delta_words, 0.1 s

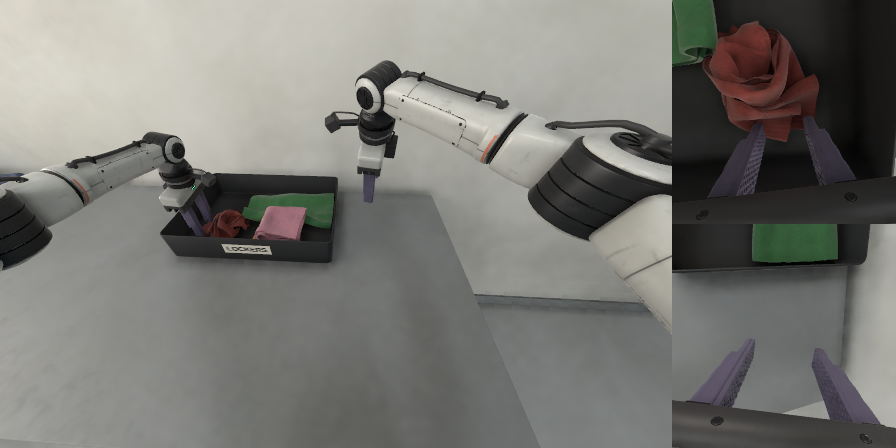R 93 329 502, 9 94 33, 25 -34 91, 70. L -405 472 502, -9 99 9, -7 8 -99, 47. Base. Head 6 43. Camera 512, 0 68 73, 100 0 0

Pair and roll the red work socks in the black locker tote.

R right 0 L down 10 tipaway 0 B500500500 E501500
